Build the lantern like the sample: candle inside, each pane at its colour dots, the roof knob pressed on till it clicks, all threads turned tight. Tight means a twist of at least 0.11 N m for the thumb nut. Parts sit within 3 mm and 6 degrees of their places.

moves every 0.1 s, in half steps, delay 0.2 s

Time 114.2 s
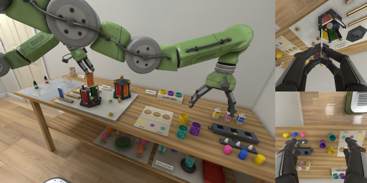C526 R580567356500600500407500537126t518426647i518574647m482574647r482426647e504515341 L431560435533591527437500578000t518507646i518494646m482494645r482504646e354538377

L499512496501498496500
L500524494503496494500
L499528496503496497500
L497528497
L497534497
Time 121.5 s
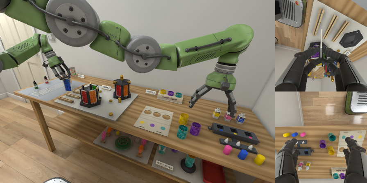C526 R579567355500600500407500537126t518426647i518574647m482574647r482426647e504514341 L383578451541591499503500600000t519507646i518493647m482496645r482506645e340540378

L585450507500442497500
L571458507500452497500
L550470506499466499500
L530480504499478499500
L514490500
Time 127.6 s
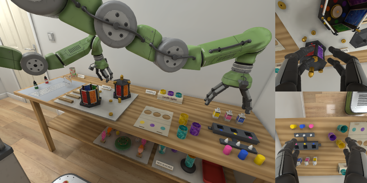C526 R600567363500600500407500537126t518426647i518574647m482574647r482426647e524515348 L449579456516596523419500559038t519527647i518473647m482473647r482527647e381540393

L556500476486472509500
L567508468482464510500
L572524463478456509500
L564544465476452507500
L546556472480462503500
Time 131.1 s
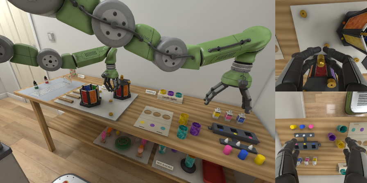C526 R599567362500600500407500537126t518426647i518574647m482574647r482426647e524515348 L460591444501600501413501549006t519512645i518491644m482483646r482516646e396535399

L396460561500552503500t500495498m500515494r500485494
L395474568500552503500i500504498
L395486574500554503500t500502500i500498500m500510496r500490496
L395498577500554503500t500506502i500491503m500503499r500497499
L400508581500552503500
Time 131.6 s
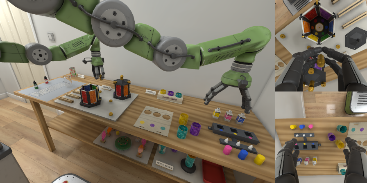C526 R599567363500600500407500537126t518426647i518574647m482574647r482426647e524514348 L437578458502600501442500581000t519509643i518495642m482483646r482516646e383530402

L407522582501552501500t500499500i500500501m500509496r500490496
L411536584501552501500t500493497i500510496m500516494r500484493e480490547
L422550583501552501500i500510496m500515494r500484494e484490554
L436562580503550500500r500485494
L457576570503548500500t500502501i500498501m500510497r500490497
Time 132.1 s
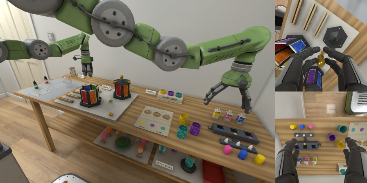C526 R599567363500600500407500537126t518426647i518574647m482574647r482426647e524514348 L408582482501600499493501600002t519510644i518492643m482483646r482516646e375526413

L476576557503542500500t500507502i500491503m500503499r500497499
L491560538503530500500t500506502i500492503
L499538521503520500500t500499500i500501500m500509497r500490497
L502518507t500493498i500510496m500516494r500484494
hold
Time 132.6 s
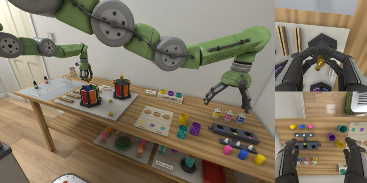C526 R599567363500600500407500537126t518426647i518574647m482574647r482426647e524514348 L398599499500600499531501595006t519513644i518491644m482483646r482516646e374526427

Li500505497
L497500497501500499500
Lt500505502i500493503m500505499r500496499
Lt500506502i500491503m500503499r500497499
Lt500503501i500495502m500506498r500494498
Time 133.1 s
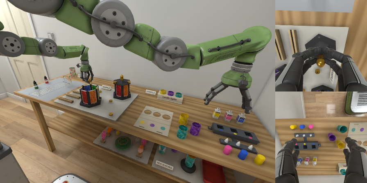C526 R599567362500600500407500537126t518426647i518574647m482574647r482426647e524515348 L398603501500600500537500593000t519509643i518496642m482483646r482515646e374526428

Lt500496498i500505498m500513495r500487495
Lt500493497i500510496m500516494r500484494
L499498499m500515494r500485494
Lt500498499i500504498
L499498499t500502501i500498501m500510497r500490496
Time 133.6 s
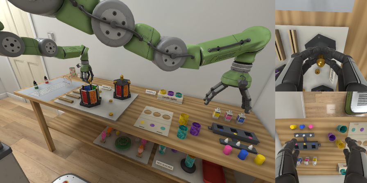C526 R599567363500600500407500537126t518426647i518574647m482574647r482426647e524514348 L398603501500600500537500593002t519511644i518492643m482483646r482516646e374526428

Lt500506502i500491503m500503499r500497499
Li500492503
Lt500499500i500501500m500510496r500490496
L497504497t500493498i500509496m500516494r500484494
L500514497500502500500
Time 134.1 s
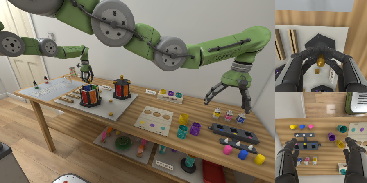C526 R599567363500600500407500537126t518426647i518574647m482574647r482426647e524514348 L399603501500600500537500593006t519512644i518491644m482483646r482516646e374526428

L500520497r500485494
L499522499i500503499
L497522500t500506502i500493503m500505499r500496499
L497520500t500507502i500492503m500503499r500497499
L497516497t500507502i500491503m500502499r500498499
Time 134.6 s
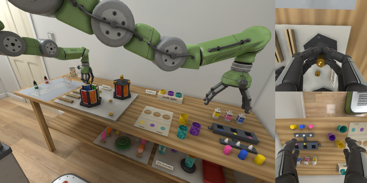C526 R599567363500600500407500537126t518426647i518574647m482574647r482426647e524514348 L399607501500600500538500592000t519508643i518495642m482483646r482515646e375527429

L499508499t500506502i500491503m500499500r500502500
Lt500508501i500490502m500495500r500506500
L497496497t500507501i500491502m500495501r500506501
L496488499i500494500r500505500
L496480499i500497500
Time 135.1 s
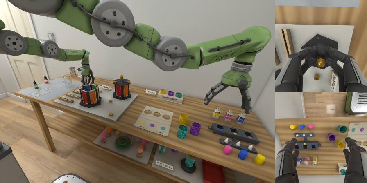C526 R599567363500600500407500537126t518426647i518574647m482574647r482426647e524514348 L399611501500600500538500592021t519519646i518482646m482481646r482519646e375528430

L497472497m500499500r500501500
L497466497t500499500m500501500
L499468499t500493500i500506500m500507500r500494500
L499480499t500488500i500512500m500512500r500488500
L497492497t500492500i500512500m500508500r500488500
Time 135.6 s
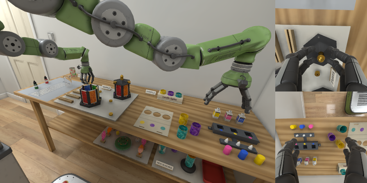C526 R599567363500600500407500537126t518426647i518574647m482574647r482426647e524514348 L399605501500600500538500592030t519523647i518477646m482477647r482523647e374527428

L497498497t500496498i500506498m500507497r500494498
Lt500497500i500502500m500503500r500498500
Lt500497499i500503499m500504499r500497499
L496500499t500494498i500509497m500509497r500491497
Lt500500501i500501501m500500501r500499501
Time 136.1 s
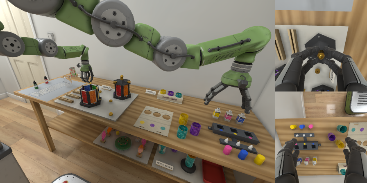C526 R599567363500600500407500537126t518426647i518574647m482574647r482426647e524514348 L399603501500600500538500592008t519512646i518488646m482489646r482512646e374526428

Lt500499500i500502500m500502500r500498500
L499498499t500494498i500507497m500508497r500493497
L499500499t500501501i500498501m500498501r500502501
L497510497t500503501
L497516497
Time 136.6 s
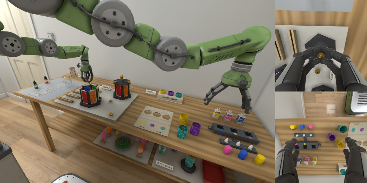C526 R599567363500600500407500537126t518426647i518574647m482574647r482426647e524514348 L399603501500600500538500592000t519507645i518494645m482494645r482507645e374526428

L499518499
L497524497i500499500
L497526497
L496532496
hold
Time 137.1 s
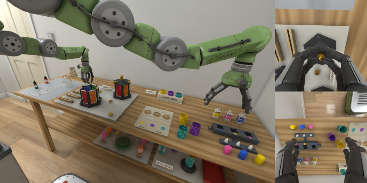C526 R599567362500600500407500537126t518426647i518574647m482574647r482426647e524514348 L399605501501600500538499592004t519510646i518490647m482488647r482511647e375527429

Lm500506499
Lr500499501
Lm500508499
L494522494t500505500i500495500m500504499r500504501
L494510494t500510500i500490500m500497499r500511501
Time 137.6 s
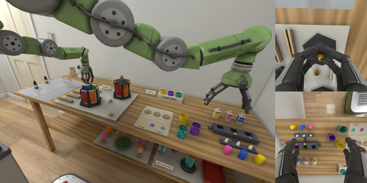C526 R599567362500600500407500537126t518426647i518574647m482574647r482426647e524514349 L399606501502600501538499592005t519510646i518490646m482485647r482511646e375527430

L496498496500498503500t500512500i500488500m500493499r500516501
L497490497m500491500r500515501
L497484497r500507500
L497492494m500497501r500499500
L497502494
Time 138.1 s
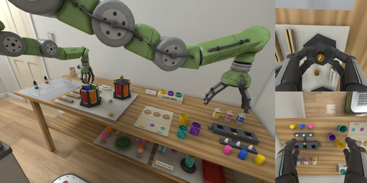C526 R600567363500600500407500537126t518426647i518574647m482574647r482426647e524514348 L399606501501600500538500593028t519522646i518479646m482480646r482525647e374528429

L497510497r500497500
L497516500
L499520501
L497520500t500497500i500503500m500504500r500497500
L497516497t500496500i500505500m500505500r500495500
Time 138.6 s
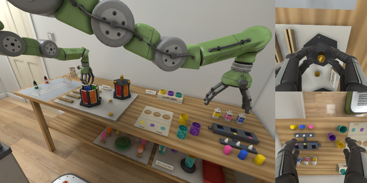C526 R599567362500600500407500538126t518426647i518574647m482574647r482426647e524514348 L399607500500600500538499593031t519524646i518477647m482477647r482524647e375528429

L497512497t500496500m500505500r500495500
L497506497t500496500i500505500m500505500r500495500
Lt500496500i500505500m500505500r500495500
Lt500496500r500496500
Lt500498499i500504498m500505498r500495498
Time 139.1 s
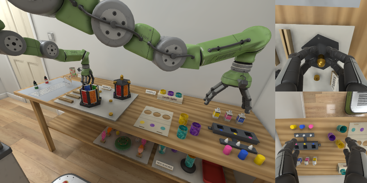C526 R599567362500600500407500537126t518426647i518574647m482574647r482426647e524514348 L399611501500600500537500593020t519518646i518483647m482483647r482518647e375529429

L499494499t500496497i500508496m500511495r500489495
L499476499500502500500t500492496i500513494m500517493r500483493
Re503496500 L497452497500506500500m500516493e500480497
Re503496500 L498430493500520500500e500470492
L503412486500534500500
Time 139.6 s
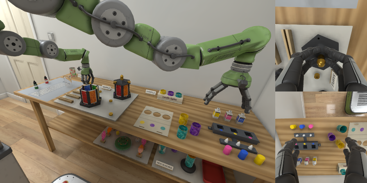C526 R599567363500600500407500537126t518426647i518574647m482574647r482426647e524514348 L399608501500600500539499592000t519510643i518495642m482484646r482516646e375529429

L509398473500544500500t500506502i500493503m500505498r500495498
L516392457500552500500t500507503i500491504m500504499r500496499e502480466
Re501496504 L526402436497554500500t500503501i500495502m500507497r500493497e505482455
Re501498501 L534418419497554500500t500496499i500505498m500514495r500486495e508476446
L541440403499554501500t500493497i500510495m500516493r500484493
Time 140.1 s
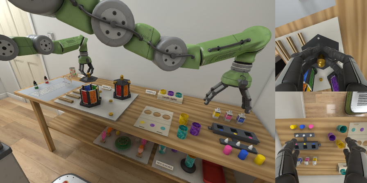C526 R599567363500600500407500537126t518426647i518574647m482574647r482426647e524514348 L402583494501600502570498572009t519515645i518490644m482484646r482517646e374522421

L546460395499554501500i500508497r500484494e505496432
Re503496500 L548480390497554500500e503520436
Re503496503 L548492390497552500500t500502501i500497501m500511496r500489496e502536441
Re501498501 L544504400497548500500t500506503i500491504m500504499r500496499e502540449
L538512412497542500500i500491503e501534459
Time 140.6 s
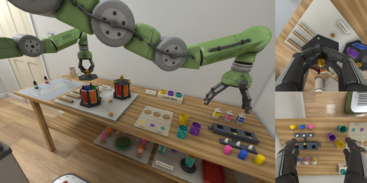C526 R600567362500600500407500537126t518426647i518574647m482574647r482426647e524514348 L414571466501600502596499529000t519509643i518496642m482484646r482516646e374521403

Re501500501 L526514436497532500500t500499500i500499500m500510496r500490496e500522472
L515508459497520500500t500493497i500509496m500516493r500484493e500508483
L505504480i500510496e503500494
Le503500500
L497500497500502500500t500499499i500503499
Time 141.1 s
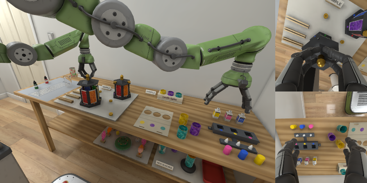C526 R600567363500600500407500537126t518426647i518574647m482574647r482426647e524515348 L422573449500600501600500500003t519511644i518492643m482484646r482516646e373529392

Lt500506502i500493503m500505499r500495499
Lt500507502i500491503m500504499r500497499
Lt500503501i500496501m500508497r500492497
L497498500t500495498i500506497m500514494r500486494
Lt500493497i500509496m500516493r500484493
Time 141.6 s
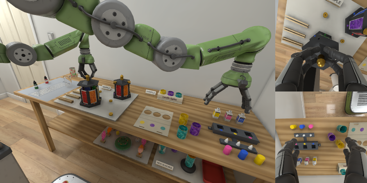C526 R599567363500600500407500537126t518426647i518574647m482574647r482426647e524515348 L423573448500600501600500499009t519514645i518490644m482484646r482517646e373529391

Lt500495498r500484494
Li500503499
Lt500503502i500497502m500510497r500491497
Lt500506503i500491504m500504499r500496499
L497498500t500503502i500495502m500507498r500492498
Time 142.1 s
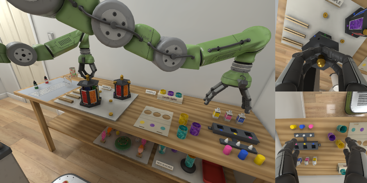C526 R599567363500600500407500537126t518426647i518574647m482574647r482426647e524515348 L423573449500600501600500499000t519509643i518496641m482484646r482516646e373529391

L500498508t500497498i500504498m500514494r500486495
L503498514t500494497i500509496m500516493r500484493
L502498516r500484494
L500498511i500503499
L500498506t500502501i500497501m500511496r500490496
